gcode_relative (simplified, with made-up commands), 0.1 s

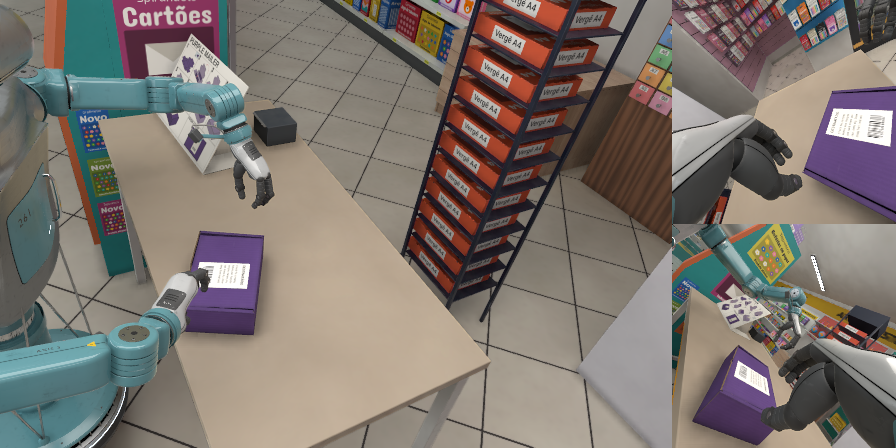R 514 -246 170, 18 50 -85, 28 80 53, 50, tips 15 14 125, 21 79 125, 4 79 126. L 608 54 188, -8 0 -100, -80 60 6, 26, tips 15 -26 124, 21 -67 125, 4 -67 126. Base. Camera 632 -857 897, 16 75 -64, 99 -10 13

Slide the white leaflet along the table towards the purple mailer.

T2 G91 G1 X2.7 Y22.6 Z8.5 A0.3 B1.0 C3.2 S25.8
